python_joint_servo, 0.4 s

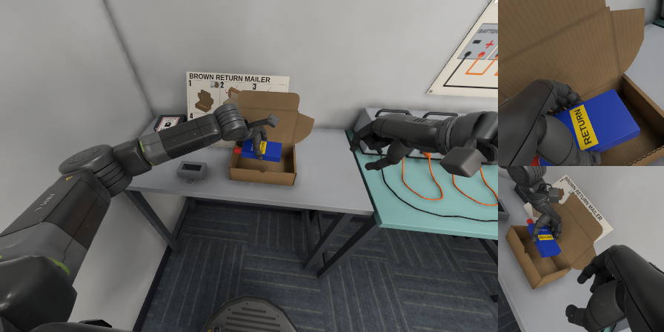R joints 66 73 -43 132 79 -63 25, 407 -207 274, 23 16 -96, 79 54 28, 20, tips 15 22 124, 15 72 125, 6 44 74, -10 40 66, -21 39 60. L joints 73 27 -74 91 46 -63 67, 578 20 122, 4 -30 -95, -100 7 -7, 64, tips 14 -7 124, 21 -86 125, 4 -87 126, -12 -87 122, -27 -88 109. Torso joints 329. Base. Camera 82 8 561, 68 8 -73, 11 -99 0
right.servo_j([1.150, 1.268, -0.746, 2.300, 1.382, -1.098, 0.430])
right.gripper.move(0.020)
right.move_thumb(0.015, 0.022, 0.124)
right.move_index(0.015, 0.072, 0.125)
right.move_middle(0.006, 0.044, 0.074)
right.move_ring(-0.010, 0.040, 0.066)
right.move_little(-0.021, 0.039, 0.060)
left.servo_j([1.277, 0.472, -1.294, 1.593, 0.810, -1.096, 1.169])
left.gripper.move(0.064)
left.move_thumb(0.014, -0.007, 0.124)
left.move_index(0.021, -0.086, 0.125)
left.move_middle(0.004, -0.087, 0.126)
left.move_ring(-0.012, -0.087, 0.122)
left.move_little(-0.027, -0.088, 0.109)
torso.move(0.329)
base.move(0.000, 0.000, 0.000)

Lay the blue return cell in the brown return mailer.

right.servo_j([1.150, 1.269, -0.746, 2.302, 1.381, -1.098, 0.433])
right.move_index(0.015, 0.071, 0.125)
right.move_middle(0.006, 0.043, 0.073)
right.move_ring(-0.010, 0.041, 0.066)
left.servo_j([1.263, 0.416, -1.271, 1.521, 0.831, -1.110, 1.230])
left.gripper.move(0.050)
left.move_thumb(0.013, -0.038, 0.119)
left.move_index(0.021, -0.071, 0.124)
left.move_middle(0.004, -0.078, 0.124)
left.move_ring(-0.012, -0.082, 0.122)
left.move_little(-0.028, -0.085, 0.110)
